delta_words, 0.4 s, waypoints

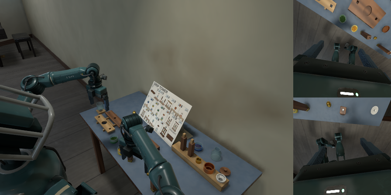R -65 646 553, 0 100 0, 81 0 -58, 110. L -277 584 901, 0 100 0, 81 0 -58, 110. Base. Camera 924, -1 51 86, 100 3 0

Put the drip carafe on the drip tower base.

R right 1 tipaway 0 L right 1 tipaway 0 B608529419
